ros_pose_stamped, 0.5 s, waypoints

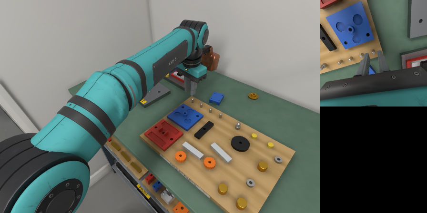R 769 309 89, -1 0 -100, -4 100 0, 22. Camera 359 -126 560, 38 63 -68, 81 -58 -8
pose: {position: {x: 0.7685, y: 0.3090, z: 0.0891}, orientation: {x: 0.021, y: -1.000, z: -0.001, w: 0.003}}
gripper: {position: 0.0221}

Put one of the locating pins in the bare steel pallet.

pose: {position: {x: 0.7830, y: 0.3053, z: 0.0653}, orientation: {x: 0.026, y: -1.000, z: -0.001, w: 0.004}}
